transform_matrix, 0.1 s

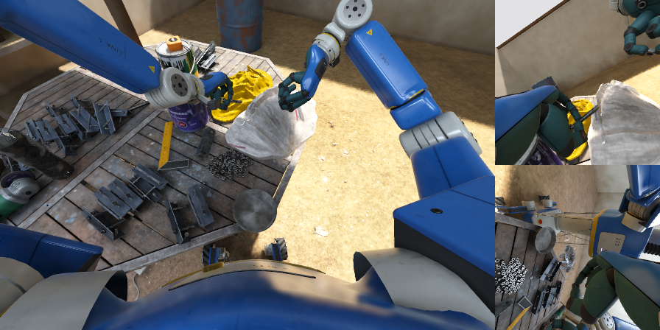R 514 -111 323, 15 78 -60, -99 8 -14, 2, tips 18 34 106, 18 58 107, 6 44 67. L 589 19 264, 20 -37 -91, -89 32 -33, 0, tips 17 -37 106, 20 -53 109, 7 -46 62. Camera 122 -6 635, 53 -4 -85, -7 -100 0
right matrix: 0.057 -0.987 0.150 0.514 -0.616 0.084 0.784 -0.111 -0.786 -0.137 -0.603 0.323; gripper: 0.002; thumb: 0.018 0.034 0.106; index: 0.018 0.058 0.107; middle: 0.006 0.044 0.067
left matrix: -0.407 -0.891 0.202 0.589 -0.875 0.316 -0.368 0.019 0.263 -0.327 -0.908 0.264; gripper: 0.000; thumb: 0.017 -0.037 0.106; index: 0.020 -0.053 0.109; middle: 0.007 -0.046 0.062

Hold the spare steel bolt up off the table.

right matrix: 0.186 -0.970 0.155 0.532 -0.535 0.033 0.844 -0.101 -0.824 -0.240 -0.513 0.327; gripper: 0.000; thumb: 0.018 0.035 0.106; index: 0.019 0.055 0.106
left matrix: -0.260 -0.935 0.242 0.572 -0.898 0.142 -0.416 0.010 0.355 -0.325 -0.876 0.266; thumb: 0.018 -0.043 0.103; index: 0.020 -0.048 0.105
